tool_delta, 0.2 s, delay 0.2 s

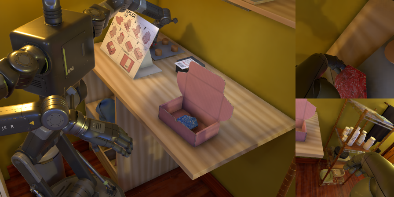R -82 666 673, 17 97 19, 98 -17 -1, 80, tips 15 -1 124, 21 94 126, 4 95 126, -13 95 122, -28 96 107. L 45 845 1798, -19 97 -11, 52 0 -86, 81, tips 15 0 124, 24 -96 125, 6 -96 125, -10 -41 57, -21 -41 52. Base. Camera 1797, 2 58 81, 100 -4 0

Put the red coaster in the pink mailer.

R500500500500500500499t500500500m500500500r500501500l500501500 L494532444502500511486t501480501i499510501m500509500r499499499l500499498
